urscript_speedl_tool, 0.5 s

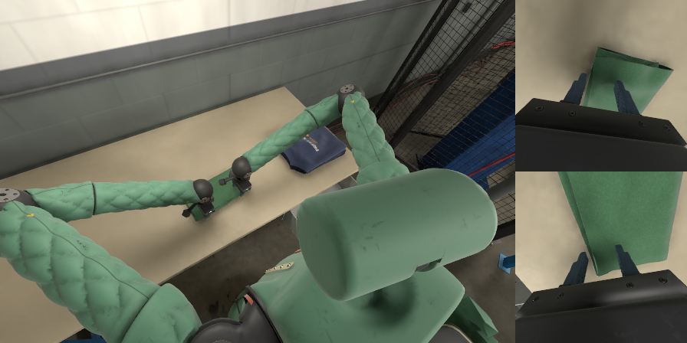R -4 986 570, -6 99 9, -61 -11 79, 50. L -153 985 453, -6 99 8, -61 -10 78, 50. Base. Camera 1828, 7 82 57, 100 -9 0

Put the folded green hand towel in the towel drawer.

speedl(in_tool([0.000, -0.005, 0.033, 0.00, 0.00, 0.00]), a=5) # right
rq_move(138) # right
speedl(in_tool([0.000, -0.003, 0.034, 0.00, 0.00, 0.00]), a=5) # left
rq_move(138) # left
set_base([0.000, 0.000, 0.000])
